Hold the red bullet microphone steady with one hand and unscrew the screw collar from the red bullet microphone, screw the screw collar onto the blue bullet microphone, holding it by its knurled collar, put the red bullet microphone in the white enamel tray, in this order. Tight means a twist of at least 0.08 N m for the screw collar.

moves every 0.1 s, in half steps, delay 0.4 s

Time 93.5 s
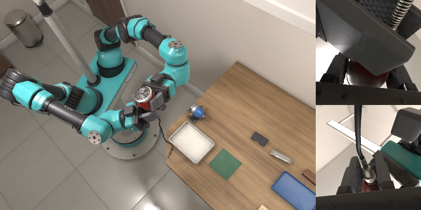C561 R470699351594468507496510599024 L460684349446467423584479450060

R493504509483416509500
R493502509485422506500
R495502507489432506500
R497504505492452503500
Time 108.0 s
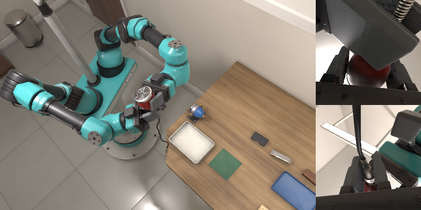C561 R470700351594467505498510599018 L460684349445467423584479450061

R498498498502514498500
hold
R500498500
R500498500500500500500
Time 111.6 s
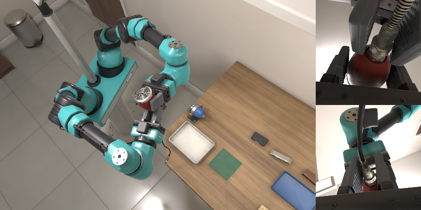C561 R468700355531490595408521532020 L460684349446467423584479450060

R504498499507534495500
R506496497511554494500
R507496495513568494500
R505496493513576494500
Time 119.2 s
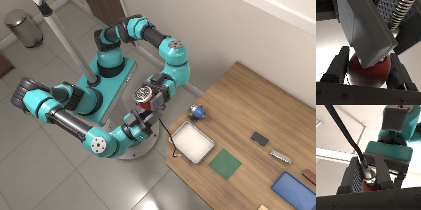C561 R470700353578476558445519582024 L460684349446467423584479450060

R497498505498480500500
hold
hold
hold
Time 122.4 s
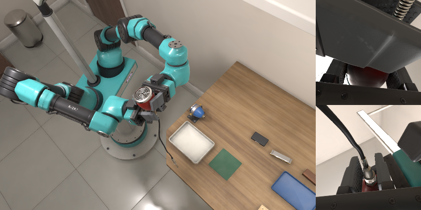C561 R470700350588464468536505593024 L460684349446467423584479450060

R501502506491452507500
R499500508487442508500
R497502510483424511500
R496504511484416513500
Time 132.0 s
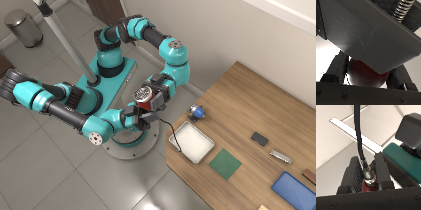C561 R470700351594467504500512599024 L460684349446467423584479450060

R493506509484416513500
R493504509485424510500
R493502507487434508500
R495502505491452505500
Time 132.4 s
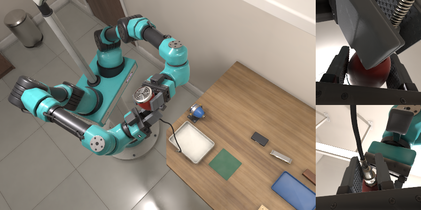C561 R470700353582475551453521586024 L460684349446467423584479450060

R496502503494472501500
R498498502498488498500
hold
R500498502502498500500
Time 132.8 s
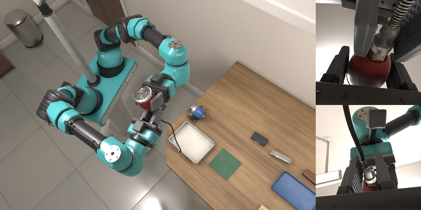C561 R468701354543489590413522544024 L460684349446467423584479450060

hold
R500500500
R500500500500500500476
hold
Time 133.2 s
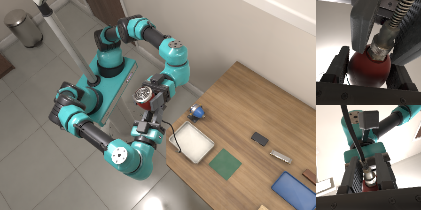C561 R468701355531492595408522532024 L460684349446467423584479450060

R500500500
hold
R500500500502504498500
R502498500503520495500
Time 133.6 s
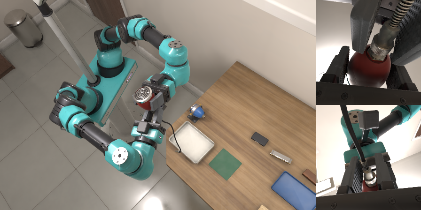C561 R468701355531492595408522532021 L460684349446467423584479450060

R504498497507538495500
R506498497511556492500
R507498495515570490500
R505496493515574490500
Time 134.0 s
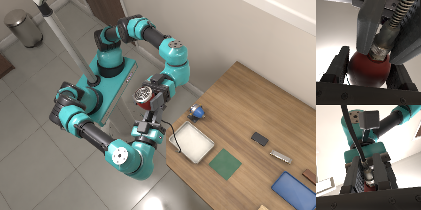C561 R468701355532491594408522533018 L460684349446467423584479450060

R505498491515576492500
R504498489515576492500
R503498490515574492500
R501500490513566494500
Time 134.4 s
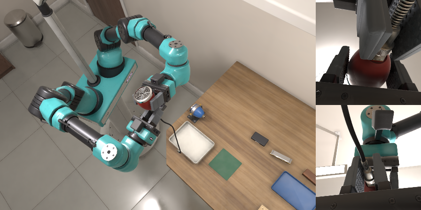C561 R469700354559483579424523561018 L460684349445467423584479449060

R501500492511556494500
R501500494509550495500
R499500494509548495500
R499500494509544495500
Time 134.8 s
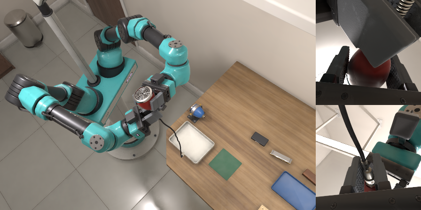C561 R471700352591469526478517596018 L460684349445467423584480449060

R499500494507536495500
R499500496506524497500
R498502498502514500500
L500498500
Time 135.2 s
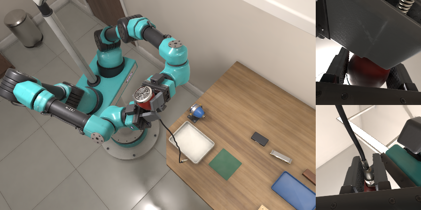C561 R471700350593465487517509598018 L460684349446467423584479450061

hold
hold
hold
R500502500
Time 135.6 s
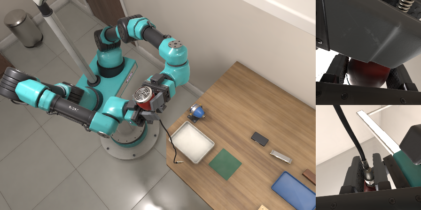C561 R470700349587464467537505593018 L460684349446467423584479450060

hold
hold
R500502500500500500510
R500502500500500500506
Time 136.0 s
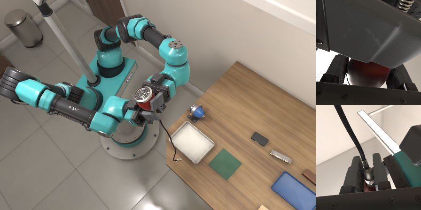C561 R470700349587464467537505593018 L460684349446467423584479450060

hold
hold
hold
R501498504498486500500
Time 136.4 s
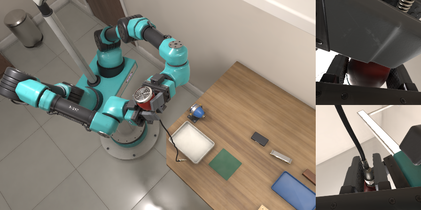C561 R470700349587464467537505593019 L460684349446467423584479450060

R501496508494468503500
R501496506491458505500
R501498504491454507500
R501500506491454507500
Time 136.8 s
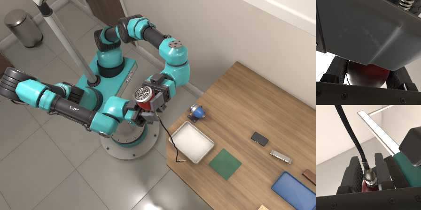C561 R470701349587464467537505593024 L460684349446467423584479450060

R499500506491454507500
R499502508489446508500
R499502510485430510500
R497502510483418511500
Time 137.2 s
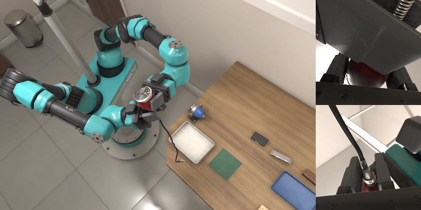C561 R471700351594466495509511599024 L460684349446467423584479450060

R493504509484414513500
R491506509484416513500
R493504509483424511500
R495504507487434508500
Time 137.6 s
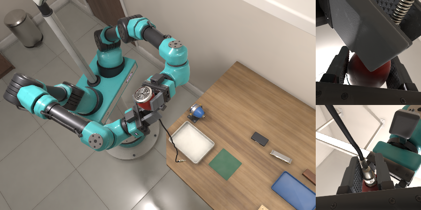C561 R470700352591470529475517595024 L460684349446467423584479450060

R495502505492452503500
R496502503496470501476
R498498502498486500500
hold
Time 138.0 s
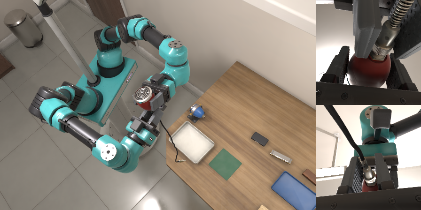C561 R469700354558485580423522560024 L460684349446467423584479450060

hold
R500500502502504498500
R502498500505520495500
R504496499507538495500
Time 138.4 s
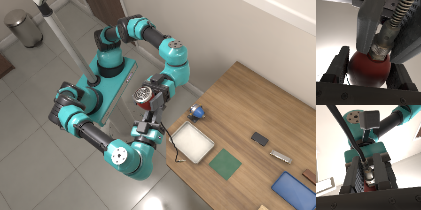C561 R468701354532492595408522533019 L460684349446467423584479450060

R506496497511556492500
R507498495515568490500
R505498493515574490500
R505498491515576492500
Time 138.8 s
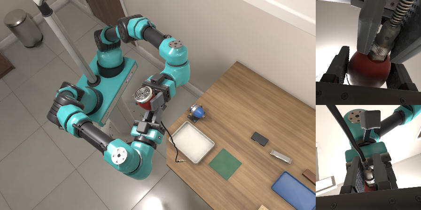C561 R469701354537490593410523538018 L461684349446467423584479450060

R505496491515578492500
R503498490515576492500
R501500492513566494500
R501500492511556494500
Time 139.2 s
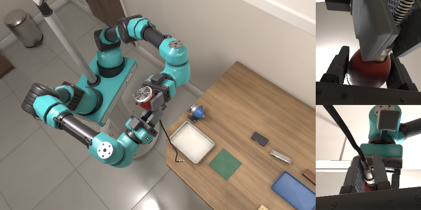C561 R470700353573478565439522576018 L461684349445467423584480449060

R501500494509550495500
R499500494509546495500
R499500494509546495500
R499500494507538495500
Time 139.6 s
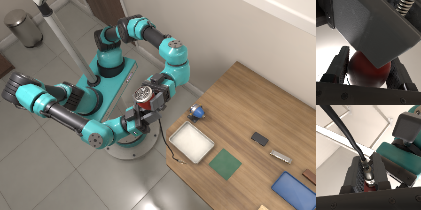C561 R471700352593469520484516597018 L460684349445467423584479449060

R499502496504524497500
R500502498502514498500
hold
R500500500
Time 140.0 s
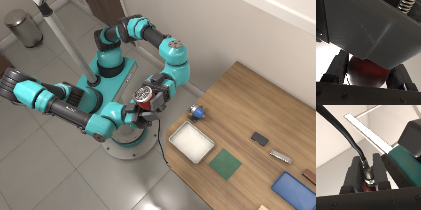C561 R471700350591465478526507596018 L460684349446467423584479450060

hold
hold
R500502500
R500504500
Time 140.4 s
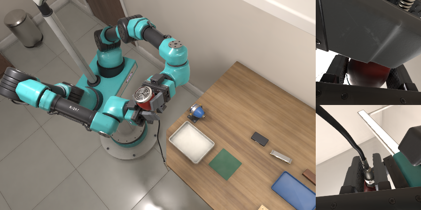C561 R470701349587464467537504593018 L460684349446467423584479450060

hold
hold
hold
hold
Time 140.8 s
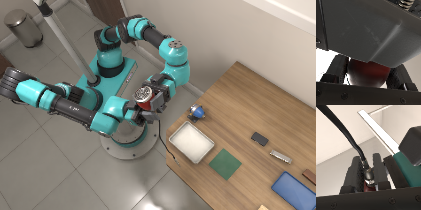C561 R470701349587464467537505593018 L460684349446467423584479450060

hold
hold
hold
hold
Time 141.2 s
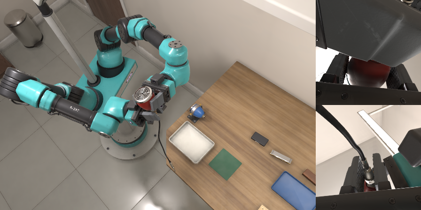C561 R470701349587464467537504593018 L460684349446467423584479450060

R515506492 L506484515
R530510483498500498500 L515470532500498502500
R551506472493500497500 L530464556500496500500
R565498462492500497500 L541470573500498502500
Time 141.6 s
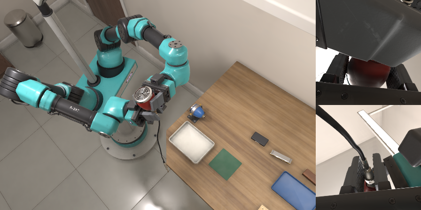C561 R470701349587464467537504593018 L460684349446467423584479450060

R583494458491500495500 L561486586507498507500
R588490455491500493500 L568506581516498514500
R595496456489500494500 L575528558526498526500
R593504460487500494500 L573544528534496539500
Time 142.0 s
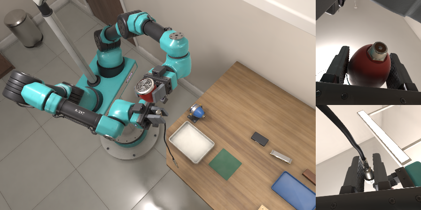C561 R477702346587462468537506593018 L464679356447466422585479451060

R594524468487498496500 L573554514537494545500
R590540479487496496500 L567552514537492545500
R585556488488494498500 L567556512535490547500
R578566495490494497500 L565556513533488548500
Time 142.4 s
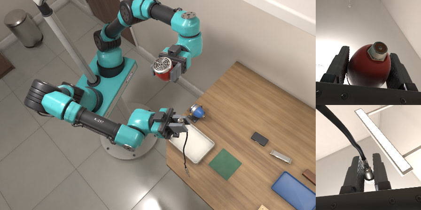C561 R496701336585456471537512592018 L478680372452470418587495451060

R571576502490492497500 L565556517531486548500
R564584509490490499500 L563556519530486550500
R557588514490490501500 L564556521526484551500
R551590517492490501500 L564556523524482551500
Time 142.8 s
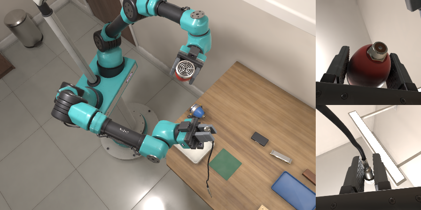C561 R513707331585452477535519592018 L492690375464478409585533459060

R546592524490488503500 L562556525524480551500
R541594528489486506500 L563558527522480551500
R536592537487486506500 L561556531518478552500
R533594546483488509500 L561558533516476552500
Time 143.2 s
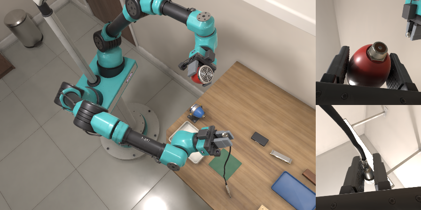C561 R528724332585450486530525592018 L506703378479490403568570479060

R528590554480488513500 L560556536513474551500
R523590559478486513500 L560558538511472551500
R517588562476484514500 L561556542507470549500
R514592567472484516500 L559556544506470552500
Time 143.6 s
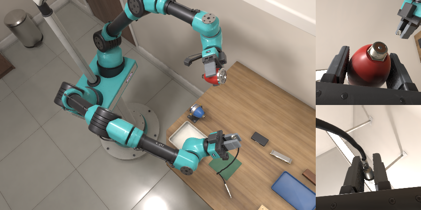C561 R538744337588452498520533592018 L520716384496502400537593501060

R506588568470484517500 L558554548503468550500
R502588570468484515500 L556554550501466550500
R496586569466482515500 L554550551499466549500
R492588570464480515500 L554550553497464547500
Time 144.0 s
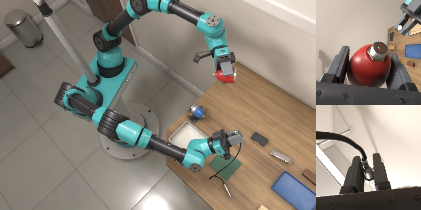C561 R544767351591462516506551586018 L535730393515515402493599514060

R486588569464478515500 L553548557493462546500
R480586570462478514500 L551546557490462544500
R473582567459476512500 L549546561488460542500
R469582563459476512500 L547544562486460542500
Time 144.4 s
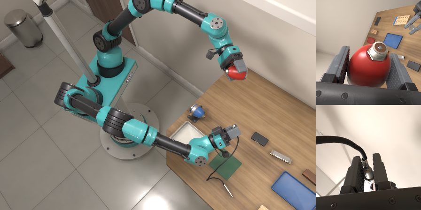C561 R545786366591479535489570571018 L547742404531525408453588508060

R464578558459476510500 L548540564482460541500
R461572554459474508500 L546538564479460537500
R458568547459472508500 L542538565477458536500
R455564541458470506500 L540534567475458534500
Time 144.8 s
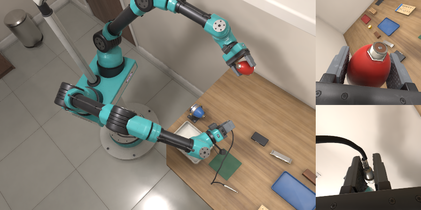C561 R541805381585500552472585545018 L559753416546532417427567486060

R453560537460470504500 L538530565472460530500
R454554533462472504500 L536528564472462526500
R459544524466474503500 L528524554473466522500
R468532517474478502500 L522518543476472518500
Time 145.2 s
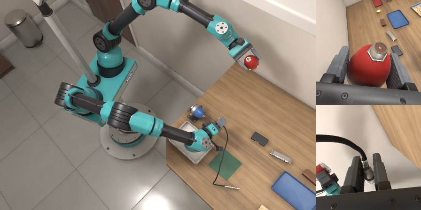C561 R532821392573524564461591511018 L569761431560536428421539454060

R477522511482484501500 L515512530484482513500
R485514508488490500500 L509508519489488508500
R492506503 L503502510
R498502500498498500500
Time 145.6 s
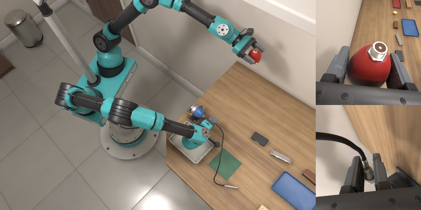C561 R522833399558544568460589477018 L577768444571536439432511427060

hold
hold
R493498507500502500500
R488496512500504500500
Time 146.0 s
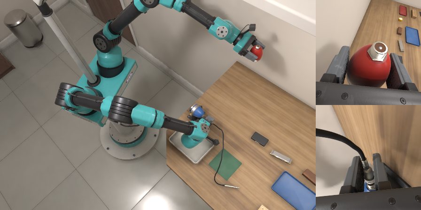C561 R519836401552551568463586465018 L579770449574536443439500420060

R489496510
hold
hold
hold
